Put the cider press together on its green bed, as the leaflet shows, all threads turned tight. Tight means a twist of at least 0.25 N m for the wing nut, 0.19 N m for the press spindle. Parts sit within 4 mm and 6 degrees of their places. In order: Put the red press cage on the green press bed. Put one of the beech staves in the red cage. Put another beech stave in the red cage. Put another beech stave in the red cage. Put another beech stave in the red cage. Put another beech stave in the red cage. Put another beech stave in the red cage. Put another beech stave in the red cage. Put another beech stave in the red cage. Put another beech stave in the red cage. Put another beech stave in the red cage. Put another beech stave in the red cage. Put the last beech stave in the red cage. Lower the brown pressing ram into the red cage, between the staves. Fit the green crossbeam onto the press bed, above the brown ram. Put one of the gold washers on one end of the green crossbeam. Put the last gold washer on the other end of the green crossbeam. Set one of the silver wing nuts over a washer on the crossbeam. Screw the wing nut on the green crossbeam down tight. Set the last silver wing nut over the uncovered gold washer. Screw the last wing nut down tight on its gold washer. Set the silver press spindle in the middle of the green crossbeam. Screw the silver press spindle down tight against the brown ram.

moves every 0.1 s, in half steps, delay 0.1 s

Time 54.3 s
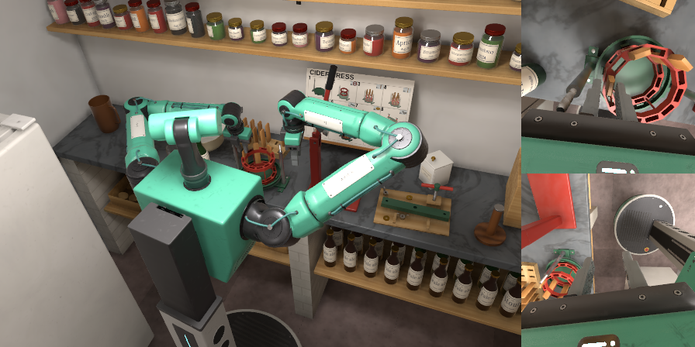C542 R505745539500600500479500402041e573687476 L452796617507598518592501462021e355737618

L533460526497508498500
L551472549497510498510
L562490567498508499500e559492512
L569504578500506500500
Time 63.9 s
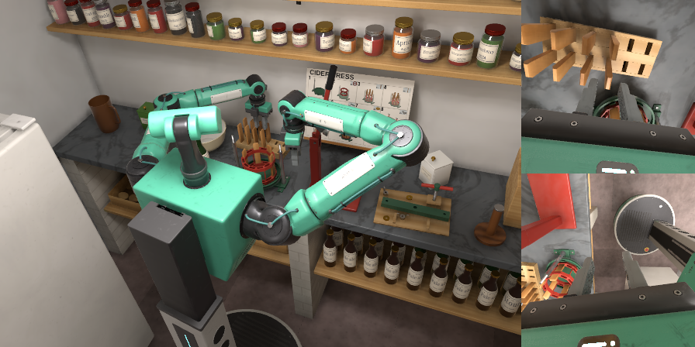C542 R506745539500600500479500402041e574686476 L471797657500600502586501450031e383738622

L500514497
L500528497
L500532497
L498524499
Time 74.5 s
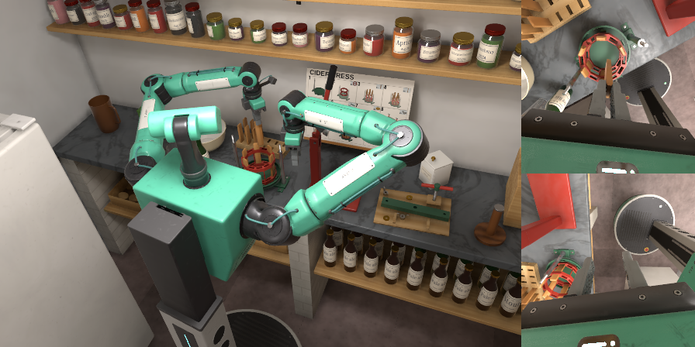C542 R506745539500600500479500402041e574686476 L471756606500600505536504407008e379716620

L486570449496534502500
L489570471499520502500
L494554488
L498530496500502500500
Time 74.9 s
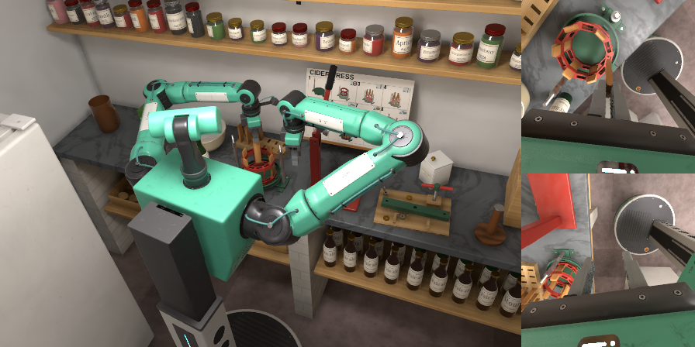C542 R506745539500600500479500402041e574686476 L468767596499600502513502401008e379723621

hold
hold
hold
L497504500500504497500
L497512500499506494500
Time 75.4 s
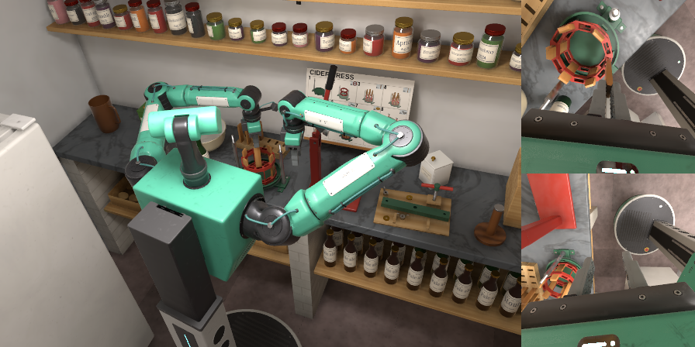C542 R506745539500600500479500402041e574686476 L468773595499600502512503401008e379725621

L497520500
L498526499501502498500
L498542499
L498558499e502524501
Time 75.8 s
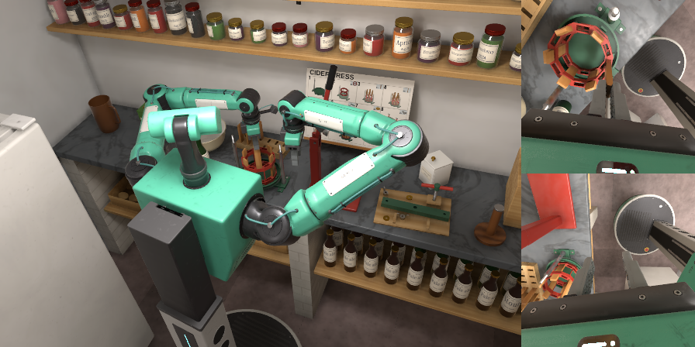C542 R505745539500600500479500402041e574686476 L468777596501600502509502400008e378728621

L497564500
L497562500
L497550500
L498538499
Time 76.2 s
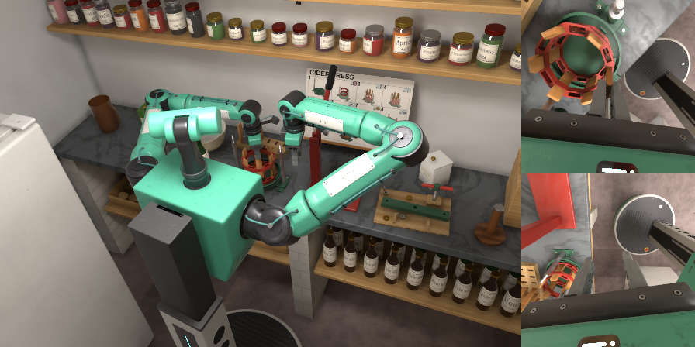C542 R506745539500600500479500402041e574686476 L468789596501600502508502400008e377733622

L498530499
L497526500
L497516500
hold
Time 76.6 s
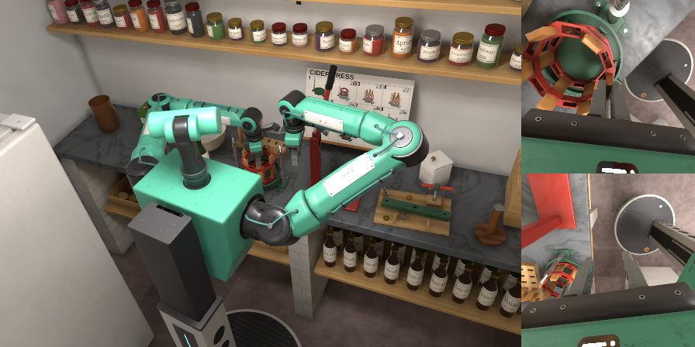C542 R506745539500600500479500402041e574686476 L468797596501600502508502400008e377737622

hold
hold
L497498500500500500513
hold
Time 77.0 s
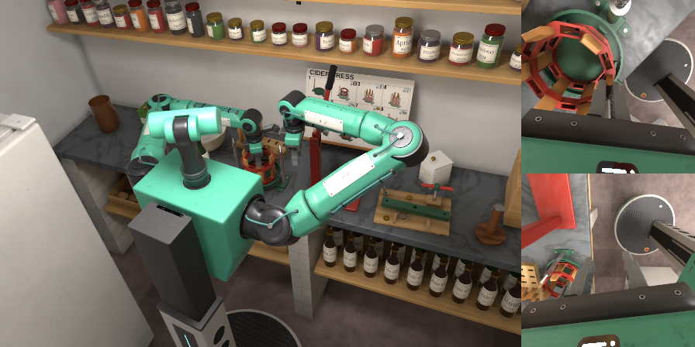C542 R506745539500600500479500402041e574686476 L468798596501600502508502400008e377738622

hold
hold
L501486498
L500466500500498500500
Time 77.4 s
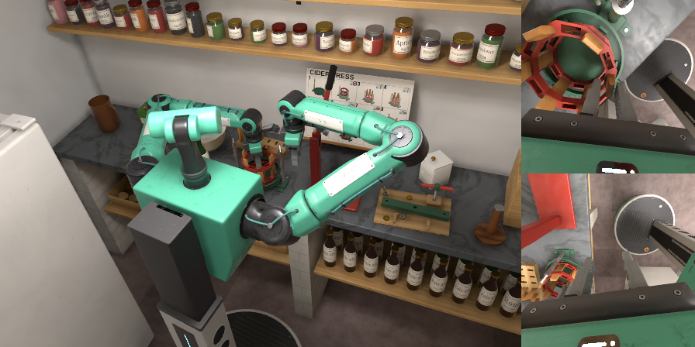C542 R506745539500600500479500402041e574686476 L467797596501600502508502400021e377738622

L496446512500484500500
L491436531500464500500e490462497
Re502502504 L491444554500452500510e484468498
L490462573500452500500
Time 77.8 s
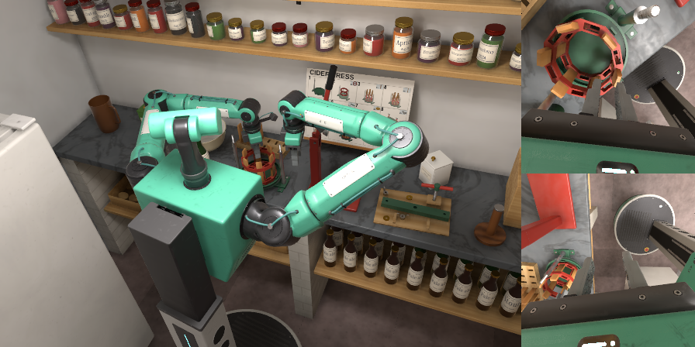C542 R506746539500600500479500402041e574687476 L467787601501600502525502403021e375733622

L486482590500454500500
L484500606499456502500
L485508615499458502500
L486518617500458500500e497508500
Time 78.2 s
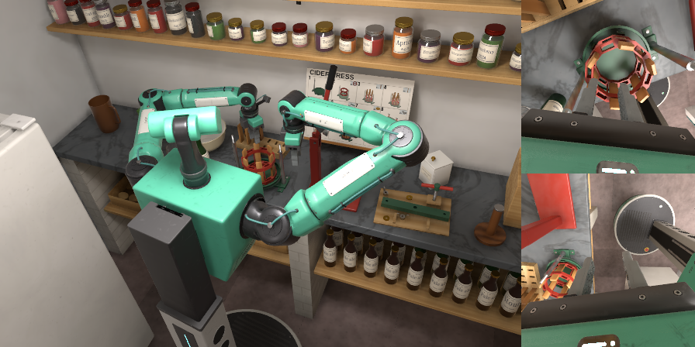C542 R506745539500600500479500402041e574686476 L465784621500600501555501417031e371731621

L487524616502460501500e504510501
L488530614502464501500e516514502
L490538608503466500500e523516503
L493540601503470500500
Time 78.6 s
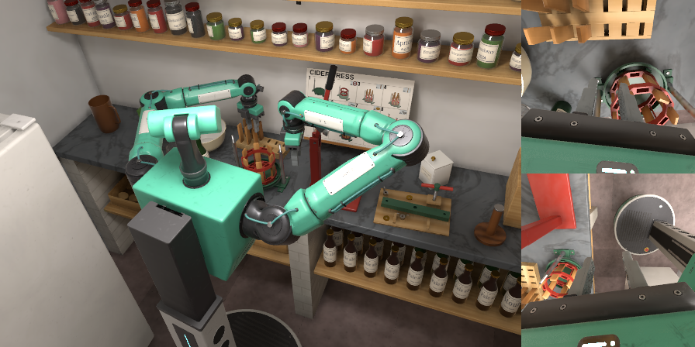C542 R505745539500600500479500402041e574686476 L463789645499600501576501435031e372734621

L494534581503476500500
L496526558503482500500
L497516533503490500500
hold
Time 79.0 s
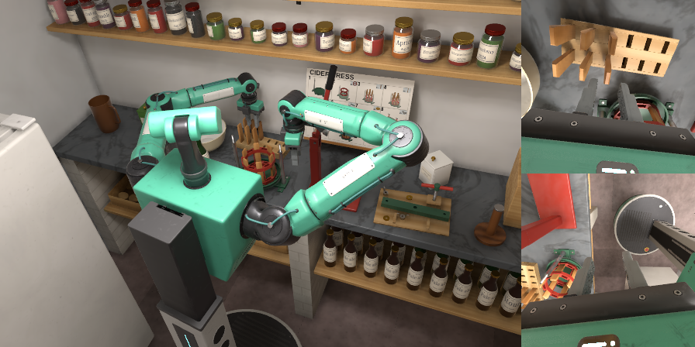C542 R505745539500600500479500402041e574687476 L462796661499600501586502449031e376737622

hold
L501498498
hold
hold
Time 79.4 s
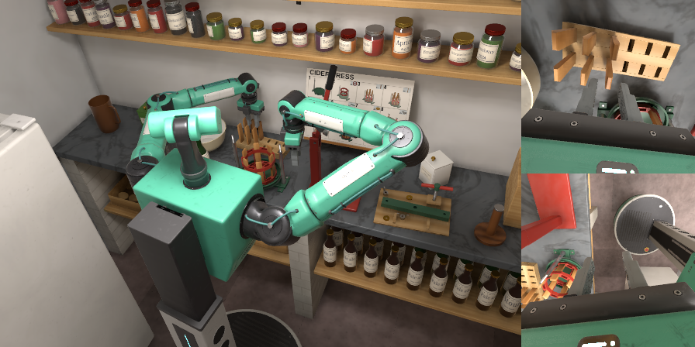C542 R505745539500600500479500402041e574687476 L462797662499600502586502449031e377737622

hold
L499512494
L499528494500498500500
L498532496
L498526499
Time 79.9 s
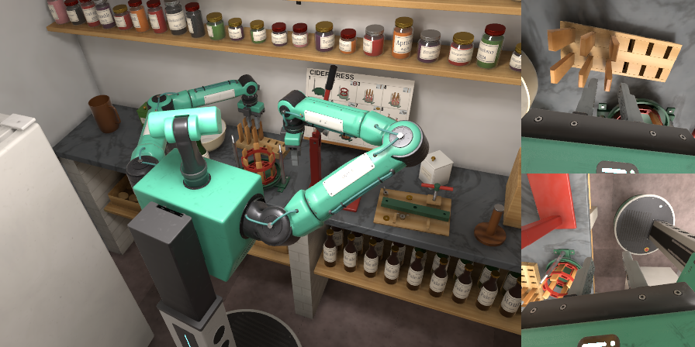C542 R505745539500600500479500402041e574687476 L462800662499600502586502450031e377739622

L498514499
L500504497
hold
L500498497500500500469
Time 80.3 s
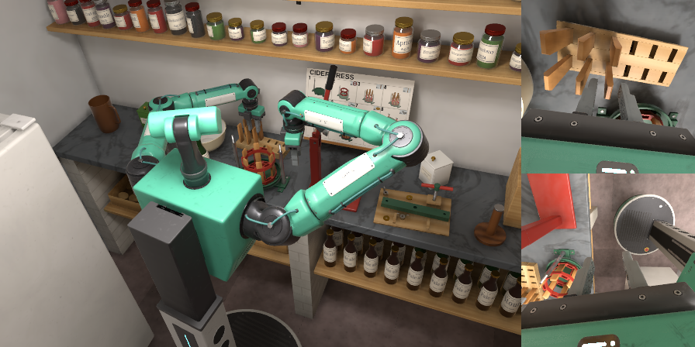C542 R505745539500600500479500402041e574687476 L462804662499600502587502450031e377741622

hold
hold
hold
hold
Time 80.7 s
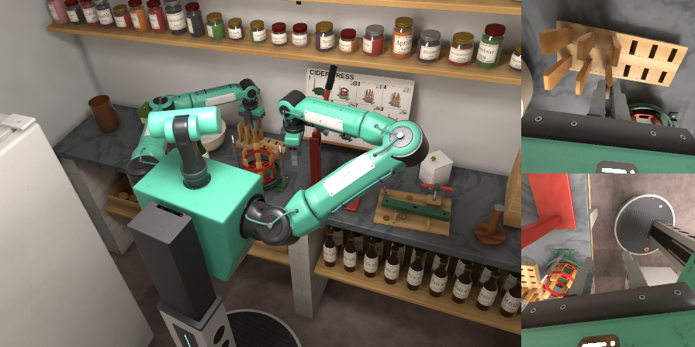C542 R505745539500600500479500402041e574687476 L462804662499600502587502450008e377741622

hold
L500474497
L498450496500502500500
L494430488500510500500e493468502
L489428474502520501500e484460498
L485422451503538502500
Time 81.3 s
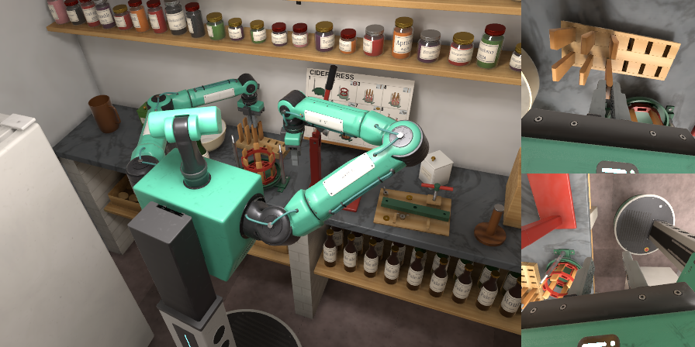C542 R506745539500600500479500402041e574686476 L462796661499600502585502448008e376737622

L482424428505554504500
L493418417506564505500
L509418416506568505500
L528420418504570505500
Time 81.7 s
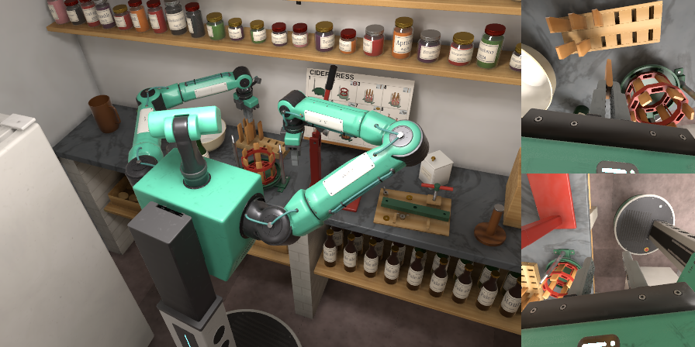C542 R505745539500600500479500402041e574686476 L459780648498600506562506422008e369729621

L540426422502568504500e531460499
L548436431501568506500
L548448441499568504500
L538470454496568502500
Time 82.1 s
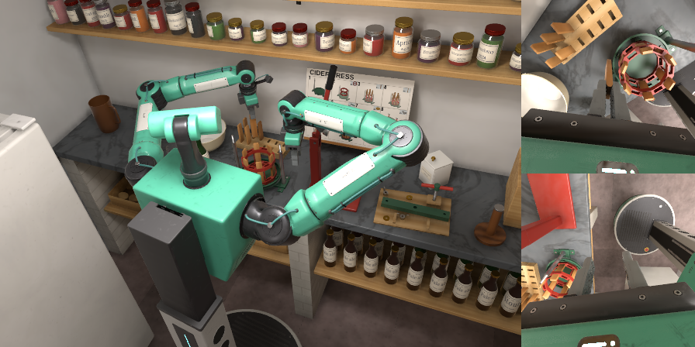C542 R506745539500600500479500402041e574686476 L466765633498600510517510402008e374721620

L527492468492566501500
L516520479490560500500
L510540487490550500500e508522503
L502548494493530500500e505526504
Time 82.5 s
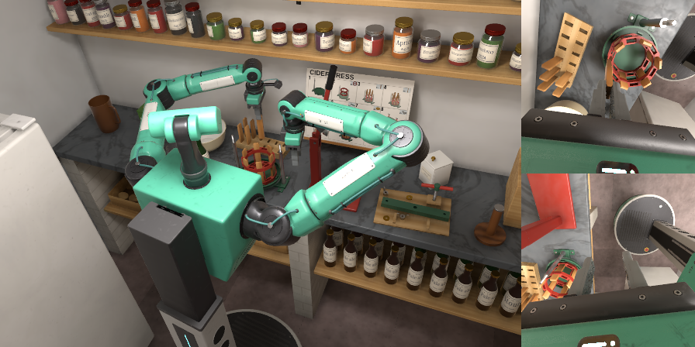C542 R506745539500600500479500402041e574686476 L473763625500600505470504405008e380722621

L500544497e500524503
L497526498
L497508498
L500498497
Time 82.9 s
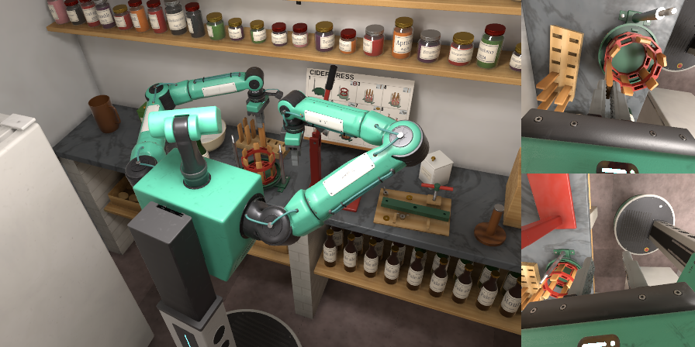C542 R506745539500600500479500402041e574686476 L473772625500600501457501410008e379726621

hold
hold
hold
L497508498501500498500
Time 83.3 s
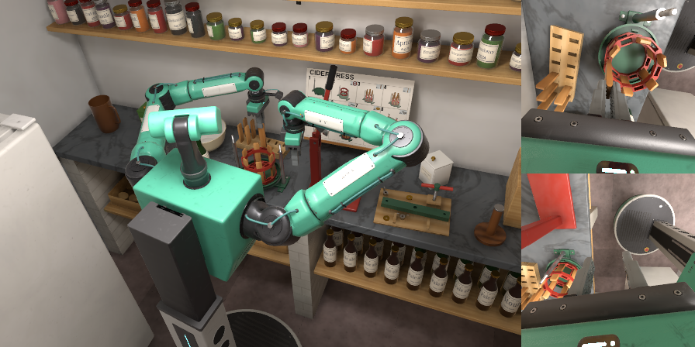C542 R506745539500600500479500402041e574686476 L473772625500600501458501409008e380726621

L497518498
L497522498
L498526499
L498542499
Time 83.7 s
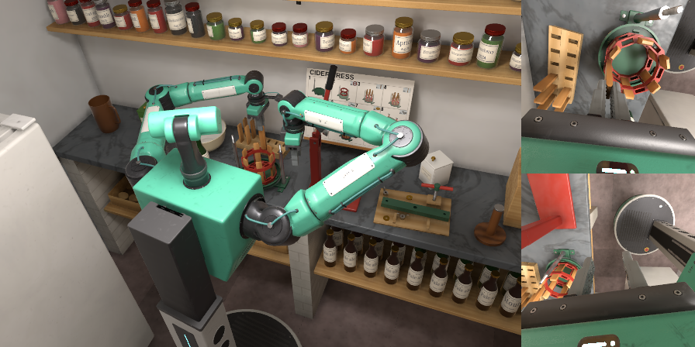C542 R505745539500600500479500402041e574686476 L473775625501600502458502409008e379728621

L498556499
L498564499
L498564499
L498552499e500522500
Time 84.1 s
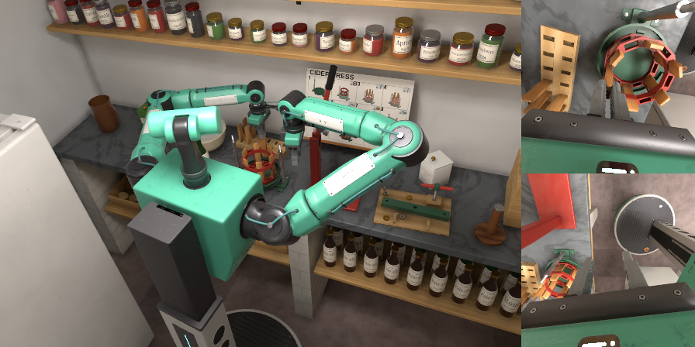C542 R506745539500600500479500402041e574686476 L473788625501600502458502409008e379734622

L498538499
L498530499
L498528499
L498516499
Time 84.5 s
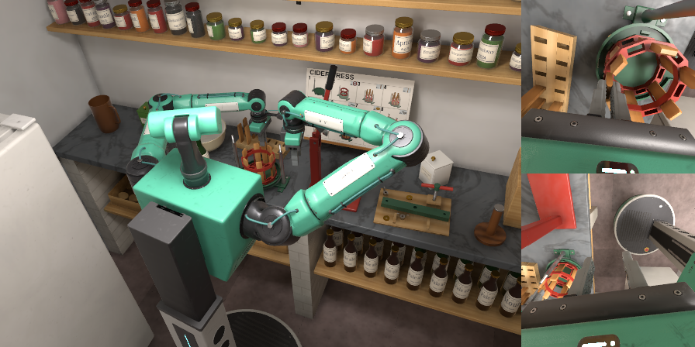C542 R506745539500600500479500402041e574686476 L473796625501600501457502410008e378738622

hold
hold
hold
L498498499500500500513
hold
